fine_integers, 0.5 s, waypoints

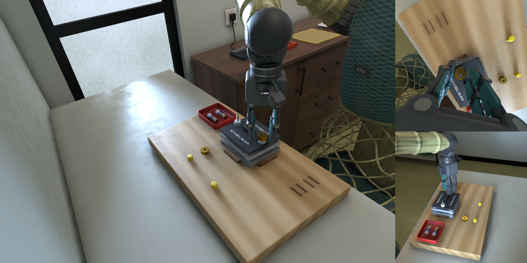R 701 170 124, 1 0 -100, 85 -52 0, 33. Camera 982 591 504, -22 -77 -60, -93 35 -11
70075,17018,12372,27381,15353,70,3269

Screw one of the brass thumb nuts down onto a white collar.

69991,17032,12380,15595,27152,85,3270
